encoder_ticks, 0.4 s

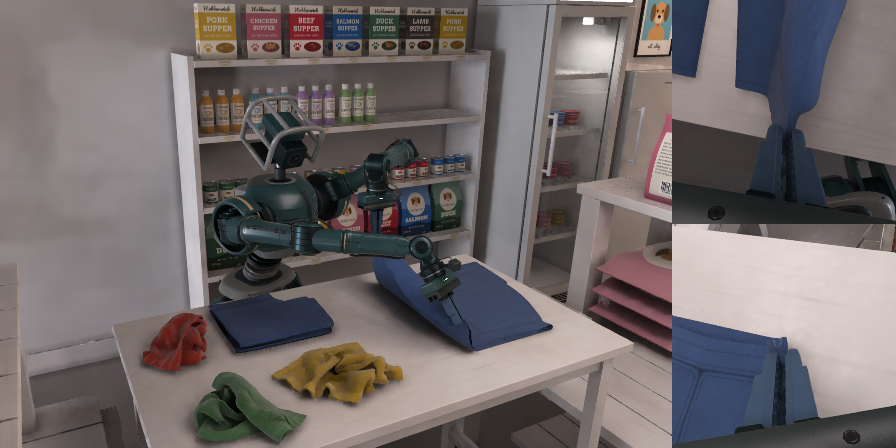R joints 99 8 -105 42 -97 58 -139, 741 -104 988, 59 -1 -81, -1 -100 0, 5. L joints 125 29 -95 107 -57 93 -128, 363 72 1102, 0 0 -100, -43 -90 -1, 6. Torso joints 347. Base. Camera 1330 -1402 1723, -57 75 -33, 79 61 1
3172,2133,854,2527,949,2710,462,5,3473,2373,969,3260,1397,3108,594,6,347,0,0,2048

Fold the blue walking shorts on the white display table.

3171,2130,855,2522,949,2710,459,0,3472,2375,968,3260,1397,3109,592,0,347,14,28,2048
